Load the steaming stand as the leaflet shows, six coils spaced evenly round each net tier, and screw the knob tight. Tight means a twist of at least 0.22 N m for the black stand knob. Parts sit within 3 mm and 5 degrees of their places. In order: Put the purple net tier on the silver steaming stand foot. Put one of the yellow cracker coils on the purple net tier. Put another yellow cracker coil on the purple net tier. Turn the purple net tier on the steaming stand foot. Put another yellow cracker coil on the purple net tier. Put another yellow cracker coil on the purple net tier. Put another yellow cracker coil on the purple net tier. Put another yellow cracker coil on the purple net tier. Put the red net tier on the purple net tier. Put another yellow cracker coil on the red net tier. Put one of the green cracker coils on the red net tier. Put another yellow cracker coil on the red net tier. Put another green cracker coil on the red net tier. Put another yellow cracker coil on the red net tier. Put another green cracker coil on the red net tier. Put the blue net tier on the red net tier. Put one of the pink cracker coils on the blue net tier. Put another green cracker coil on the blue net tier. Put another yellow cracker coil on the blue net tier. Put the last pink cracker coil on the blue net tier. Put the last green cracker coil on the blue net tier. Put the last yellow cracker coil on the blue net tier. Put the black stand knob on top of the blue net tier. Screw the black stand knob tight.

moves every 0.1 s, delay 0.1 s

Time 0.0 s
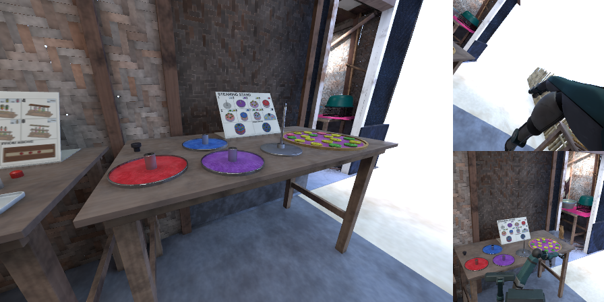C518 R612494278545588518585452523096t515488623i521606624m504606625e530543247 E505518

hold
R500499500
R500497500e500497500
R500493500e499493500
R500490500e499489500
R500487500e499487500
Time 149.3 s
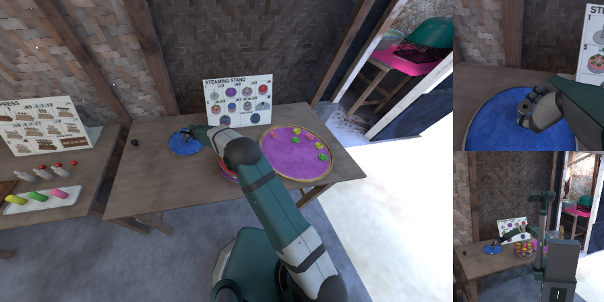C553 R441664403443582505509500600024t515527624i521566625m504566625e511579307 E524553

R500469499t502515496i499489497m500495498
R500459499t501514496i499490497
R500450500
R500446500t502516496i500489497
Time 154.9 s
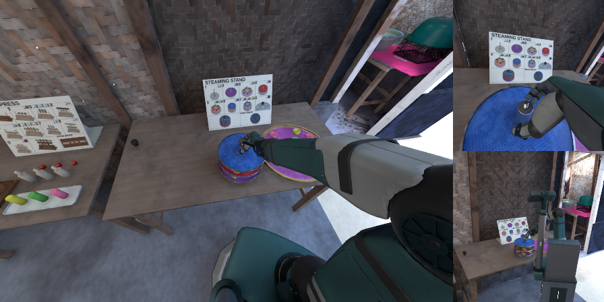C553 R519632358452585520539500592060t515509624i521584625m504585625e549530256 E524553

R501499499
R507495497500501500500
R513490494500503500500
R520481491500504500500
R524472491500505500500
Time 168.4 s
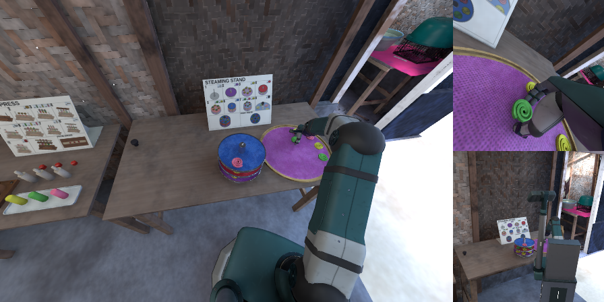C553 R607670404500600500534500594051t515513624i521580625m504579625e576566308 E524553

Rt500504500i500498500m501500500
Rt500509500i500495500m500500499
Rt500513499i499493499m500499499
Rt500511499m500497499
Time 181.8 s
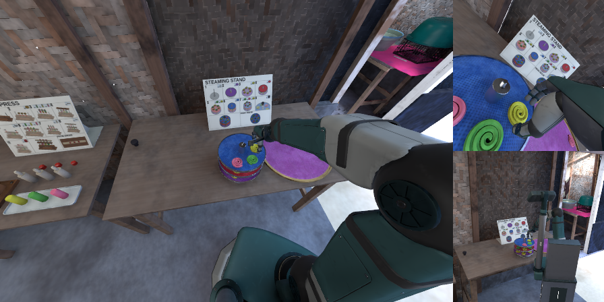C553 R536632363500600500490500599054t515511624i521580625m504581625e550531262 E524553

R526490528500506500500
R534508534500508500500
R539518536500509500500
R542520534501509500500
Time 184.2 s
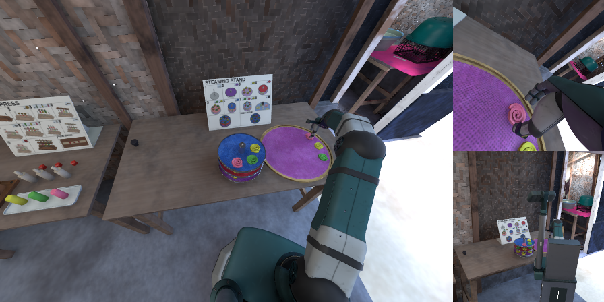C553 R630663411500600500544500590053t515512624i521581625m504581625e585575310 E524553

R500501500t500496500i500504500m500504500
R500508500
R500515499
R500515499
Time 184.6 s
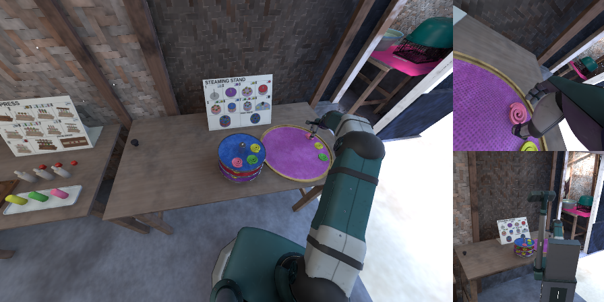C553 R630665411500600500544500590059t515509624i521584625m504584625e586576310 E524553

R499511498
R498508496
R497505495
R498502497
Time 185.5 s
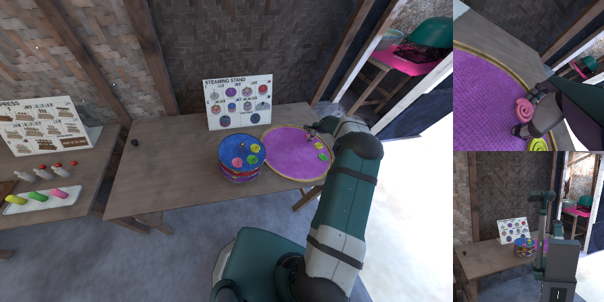C553 R629670409500600500544500590060t515509624i521584625m504585625e586577311 E524553

Ri500495500m500495500
Rt500504500i500495500m500495500
Rt500499500i499500500m500495500
Rt500501500i500499500m500499500
Rt500506500i500497500
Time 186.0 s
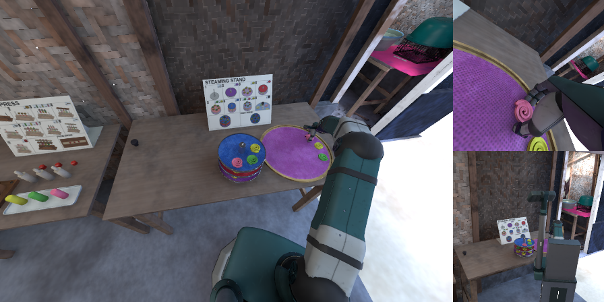C553 R629670409500600500544500590051t515513625i521579625m504578626e586577311 E524553

Rt501511499i500494499m500499499
Rt501512499i500494499m500497499
R500499500t501510499
R499493500t500511498i500492499m500495499
R496485500500499500500
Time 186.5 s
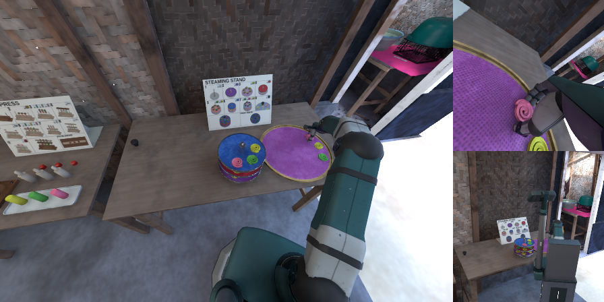C553 R629670409500600500544500590049t515515625i521579625m504578625e586577311 E524553

R485478500500498500500
R474474500500496500500
R461476500499494500500
R451480499499493500500
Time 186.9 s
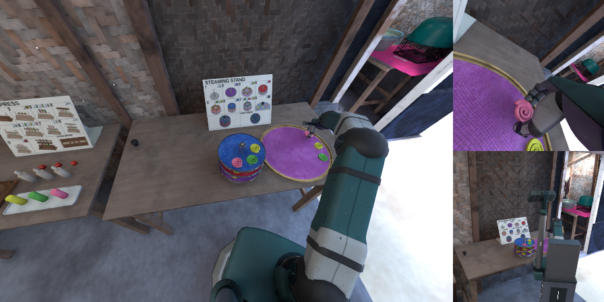C553 R623662409500600501541499591048t515515624i522578625m504578625e582570309 E524553

R448483497500492500500
R447482496500492500500
R446482494500492501500
R446482493499492501500
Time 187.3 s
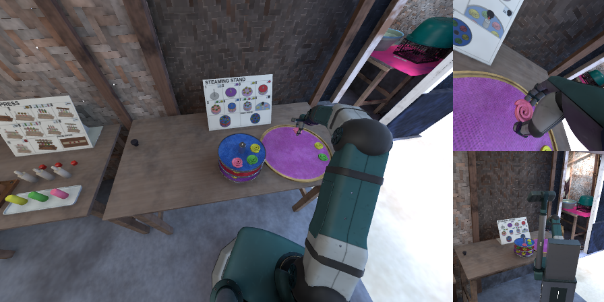C553 R602653408501600500530499595048t515515624i522578625m504578625e572560305 E524553

R447482490499492501500
R448482488500492500500
R448481487500492500500
R448481485499492501500
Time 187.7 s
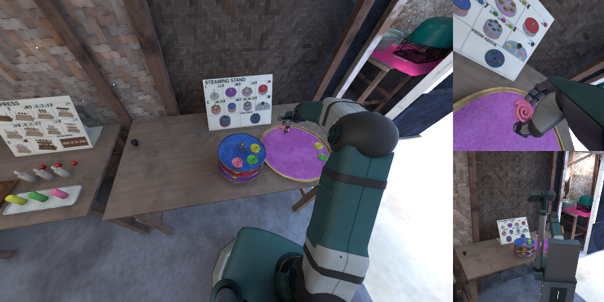C553 R580646403501600501519499598048t515515624i522578625m504578625e563551298 E524553

R449482483499492501500
R450481481499491500500
R451481479500491500500
R451481478500492501500
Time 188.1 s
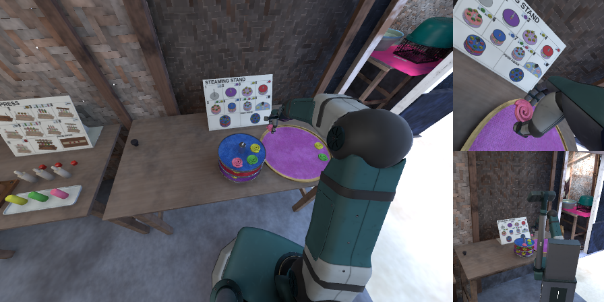C553 R559638396500600500506500600048t515515624i522578625m504578625e555543289 E524553

R452480476499492501500t502511499i499492499
R453480474499491500500
R454482471500490500500
R457488471500491500500
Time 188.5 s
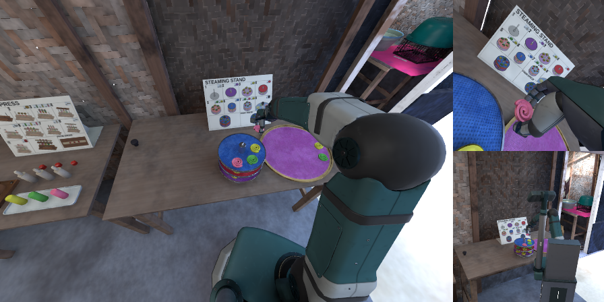C553 R539629386500600500493500600048t516514624i521578625m504578625e550537278 E524553

R466506476499493501500
R477523484499496501500
R488526493499498500500
R495520498t499511499
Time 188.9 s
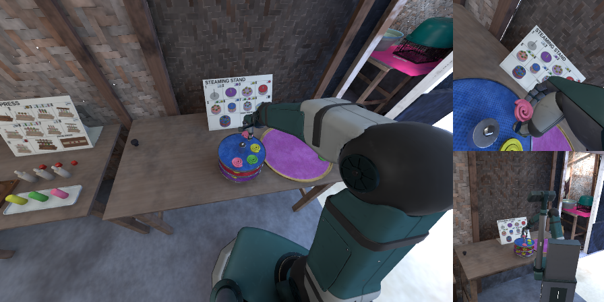C553 R525631376500600500483500599048t516514624i521578625m504577625e547534273 E524553

R498510499
hold
R500500500
hold
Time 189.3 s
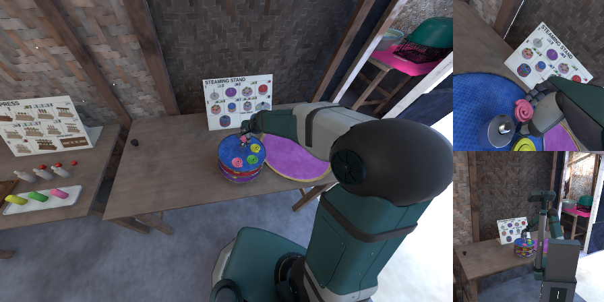C553 R524636375500600500482500598048t515514624i521578625m504578625e546535275 E524553

Rt501509500i500495500m501497500
R500500500t500503500i500498500m500499500
Rt500499500i500501500m500501500
Rt500498500i500502500m500502500
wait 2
R500498500
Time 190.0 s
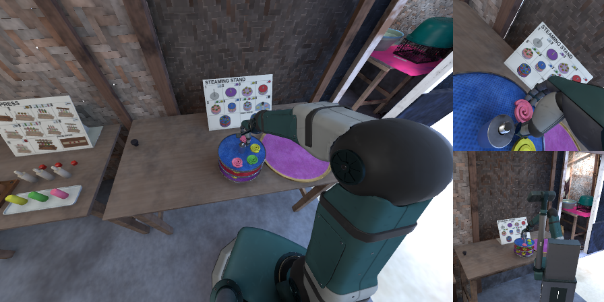C553 R524636375500600500482500598053t515512625i521580625m504580625e546535275 E524553

R500491500m500501500
R502483500
R510475503500502500500t500501500
R520472507500504500500
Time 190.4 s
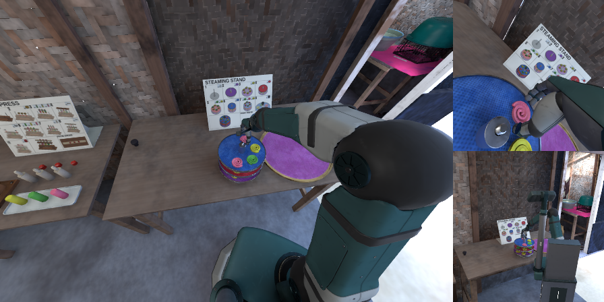C553 R524633375500600500482500598053t515512625i521580625m504580625e546535273 E524553

R533486512500507500500
R544504515500510500500
R550515515500511500500
R552517512500510500500
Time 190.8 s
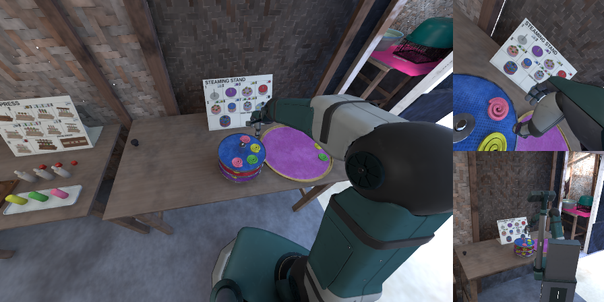C553 R537627380500600500492500600053t515512625i521580625m504580625e549534273 E524553

R553517510501510499500
R554517508501510500500
R554517506500510500500
R555517504500510500500
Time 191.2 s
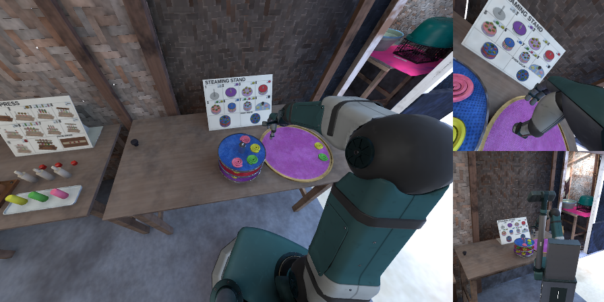C553 R558634384500600500508500600053t515512625i521580625m504581625e555537279 E524553

R555518501500510499500
R555517499500510499500
R554517497500510499500
R554517496501510500500
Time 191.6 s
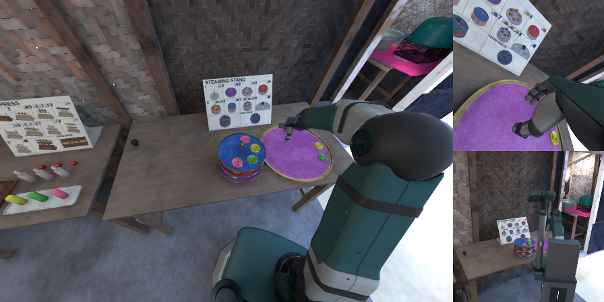C553 R581642385500600500523500597053t515512625i521580625m504581625e562541285 E524553

R554516494501510499500
R554516491500509499500
R553516489500509500500
R552516487500510500500
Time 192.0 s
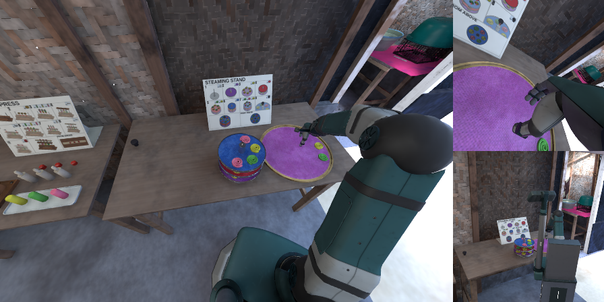C553 R603649383500600500536500593053t515512625i521580625m504581625e570545288 E524553

R552516485500510500500
R551516484500509499500
R546515484500508499500
R539514485500507499500
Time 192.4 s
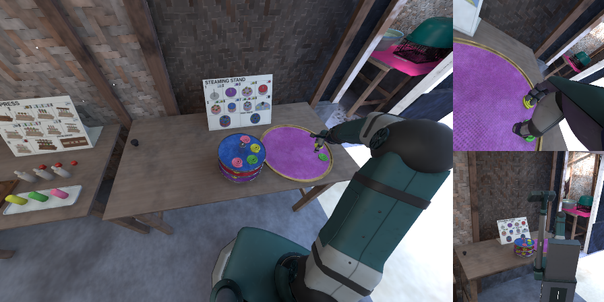C553 R624656377500600500549500587053t515512625i521580625m504581625e579549290 E524553

R527514488500505500500
R515513493500503500500
R507508497
hold
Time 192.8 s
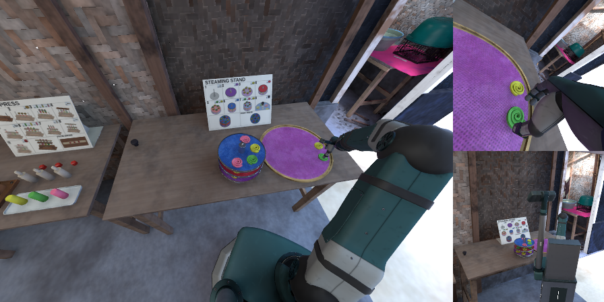C553 R636662373499600500556501583053t515512625i521580625m504581625e585553291 E524553

hold
hold
R500509500t500495500i500506500m500506500
R500516500
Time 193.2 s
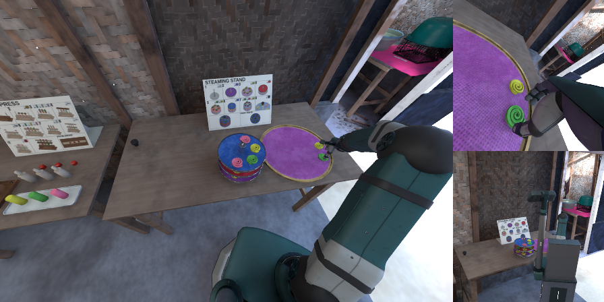C553 R637663373500600500556500583053t515512625i521580625m504581625e586553291 E524553

R500518500
R500514500
R499508499
hold
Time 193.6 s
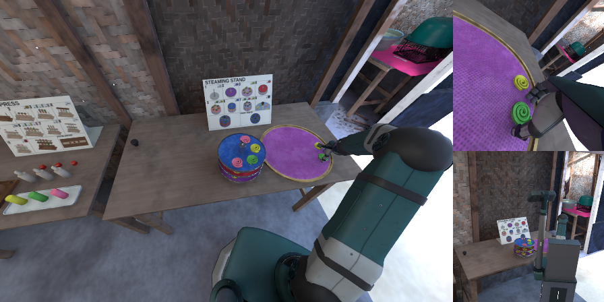C553 R637670373500600499556501583063t515508625i521586625m504586625e588557294 E524553

hold
hold
Rt500505500i500495500m500495500
hold
Rt500505500i500495500m500495500
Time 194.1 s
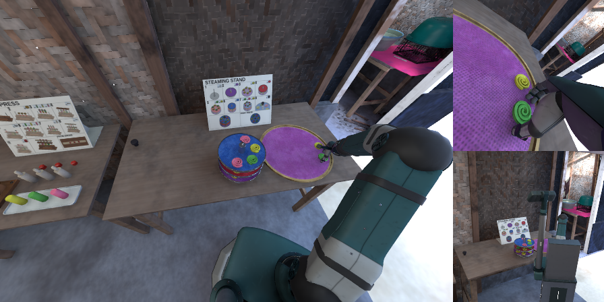C553 R637670372500600500556500583059t515510625i521584625m504584625e588557294 E524553

Rt500504500i500495500m500495500
Rt500504500i500495500m500495500
Rt500499500i499500500m500495500
Ri500501500m500495500
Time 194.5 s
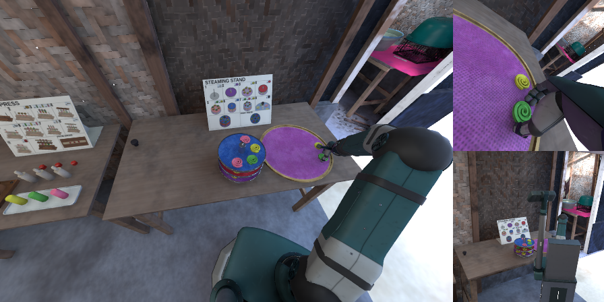C553 R637670372500600500556500583051t515513625i521579625m504578625e588557294 E524553

Rt500501500i500499500m500499500
Rt501507500i500496500
Rt501512499i500493499m500499499
Rt501512498i500493499m500497499
R501499500t500511498i500492499m500495499
R501493500
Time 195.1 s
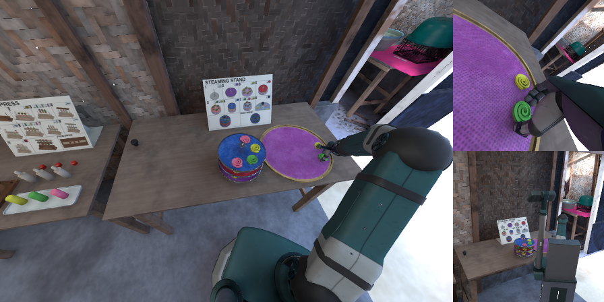C553 R637670372500600500556500583048t515514624i521579625m504577625e588557294 E524553

R499485501
R495475502501499500500t501511499
R489467505500498500500
R477467510500495500500
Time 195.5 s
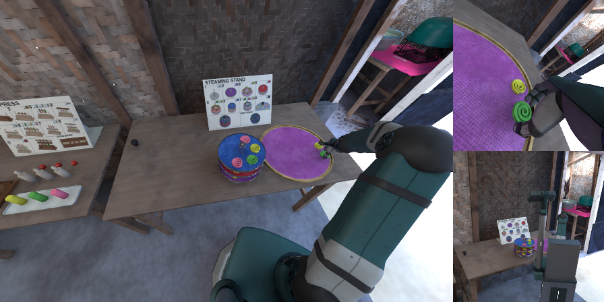C553 R635662373500600500556500583048t515514624i521578625m504577625e586554292 E524553

R465471515500493500500
R456478517500491500500
R452483517500491500500
R450486516500491501500
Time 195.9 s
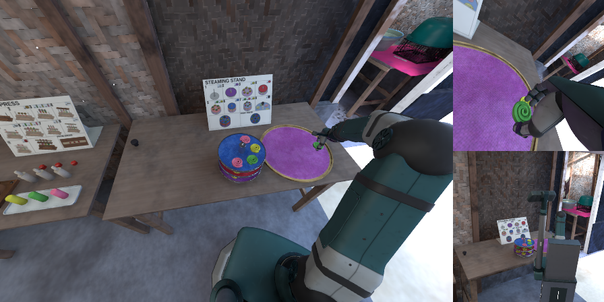C553 R620651379501600500546500589048t515514624i521578625m504577625e578547289 E524553

R449485515500491501500
R448485513500490500500
R447486510500490500500
R447486509500490500500
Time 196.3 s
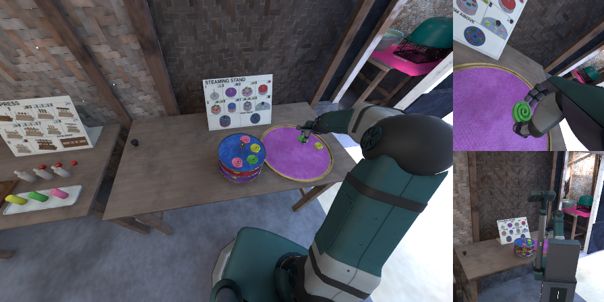C553 R599645385500600500533500594048t515514624i521578625m504577625e569544287 E524553

R447485507500490501500
R447485505500490501500
R447486503500490501500
R447485501500490501500
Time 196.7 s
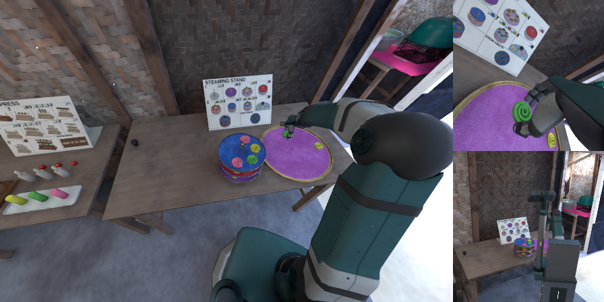C553 R577638387501600500519500598048t515514624i521578625m504577625e561541285 E524553

R446485499500490501500
R446485496500490501500
R447485495500490500500
R448485493499490500500
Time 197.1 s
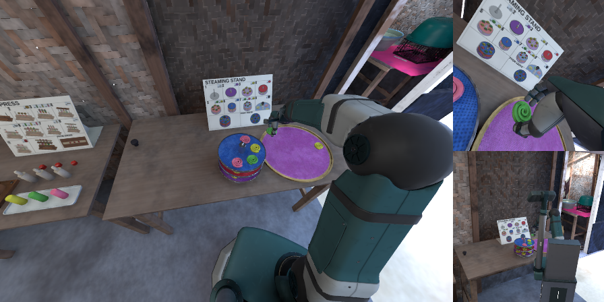C553 R555632386500600501504499600048t515514624i522578625m504577625e554538280 E524553

R448485490499490501500
R447485488500490501500
R448485487500490501500
R449485485500490501500
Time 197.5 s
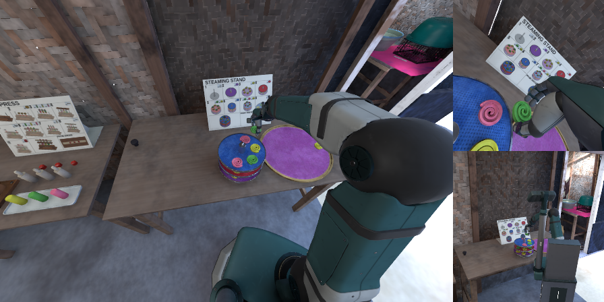C553 R533625382500600500489500599048t515514624i522578625m504577625e549535275 E524553

R450487483500490500500
R451499481500490500500
R456513481500491500500
R470526487500494501500
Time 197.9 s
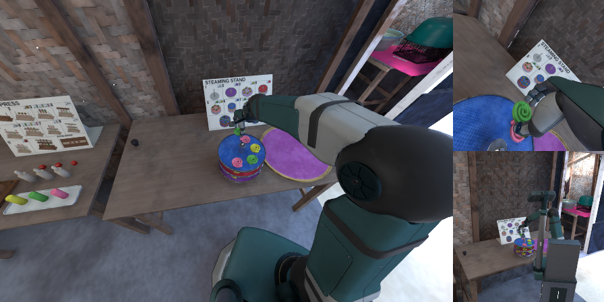C553 R513623375500600500474500597048t515514624i522578625m504576625e545534271 E524553

R485532493
R494529497499499500500
R497520499
R499510499
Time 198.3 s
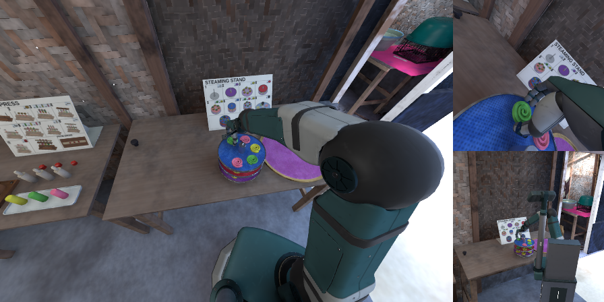C553 R507635372500600500470501595048t515514624i522578625m504576625e542535274 E524553

R500503500
hold
R500500500
Rt500509499i499494499m501497499
Rt500503500i500498500m500499500
Rt500499500i500501500m500501500
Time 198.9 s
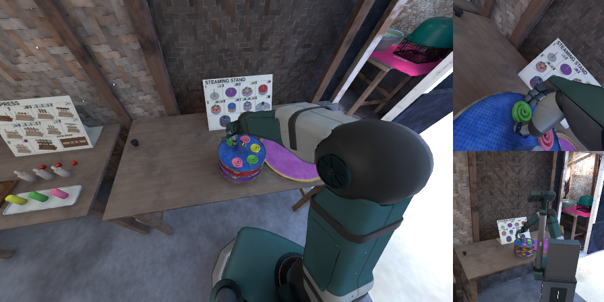C553 R507637372500600500470500595048t515514624i521578625m504577625e541536275 E524553

Rt500498500i500503500m500502500
Ri500502500m500502500
hold
R500498500
R500491500
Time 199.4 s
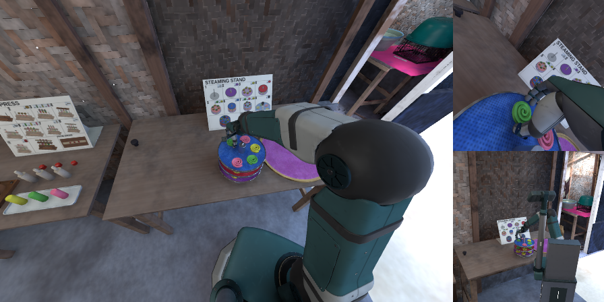C553 R507637372500600500470500595053t515512624i521580625m504579625e541536275 E524553

R501482501
R504471503501501500500t500501500m500502500
R511465507500503500500
R524473516500506500500
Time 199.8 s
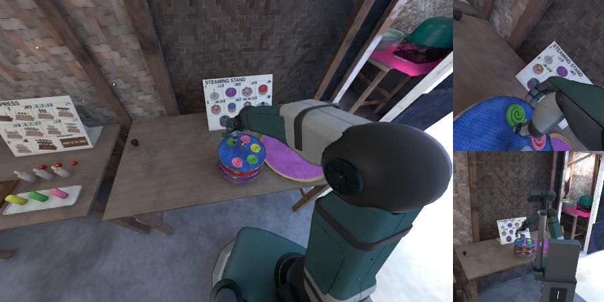C553 R508629373500600500470500595053t515512624i521581625m504579625e543535272 E524553

R537489523500509500500
R545505527500510500500
R547514525500510500500
R549517523500510500500
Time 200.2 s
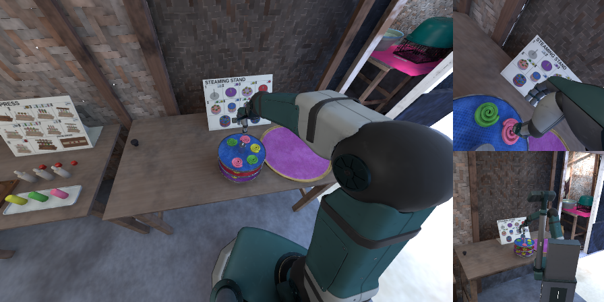C553 R521623381500600500482500598053t515512624i521581625m504581625e546535274 E524553

R550517521500509499500
R551517519501509499500
R552517517501510500500
R553517515500510500500
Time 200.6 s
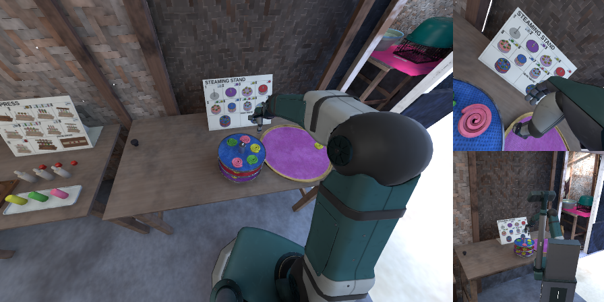C553 R541630390500600500496500600053t515512624i521581625m504581625e550539283 E524553

R553517514500509499500
R554516512501509499500
R554516509501509500500
R554516506500509500500
